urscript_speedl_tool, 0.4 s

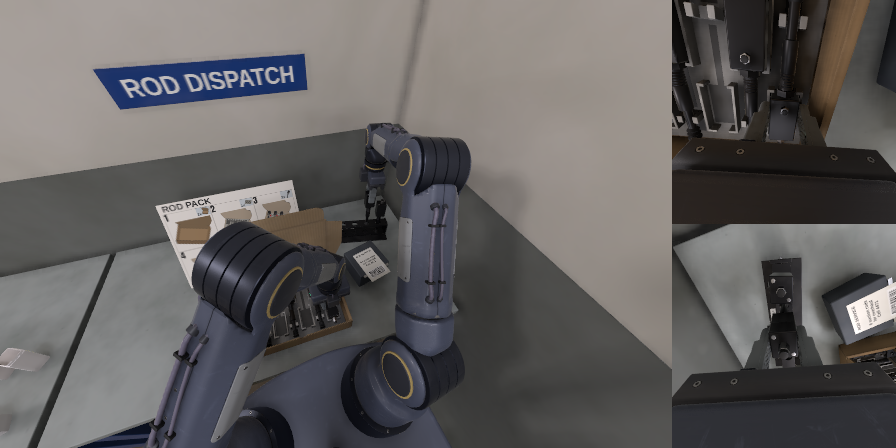R 122 530 605, 0 100 0, 11 0 -99, 30. L -19 702 287, 1 100 -1, 95 0 31, 33. Base. Head -23 48. Camera 1588, 0 75 67, 100 0 0

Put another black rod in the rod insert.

speedl(in_tool([-0.001, 0.000, -0.008, 0.00, 0.00, 0.00]), a=5) # right
rq_move(255) # right
speedl(in_tool([-0.001, -0.001, 0.000, 0.00, 0.00, 0.00]), a=5) # left
rq_move(255) # left
set_base([0.000, 0.000, 0.000])
set_head([0.00, 0.00])
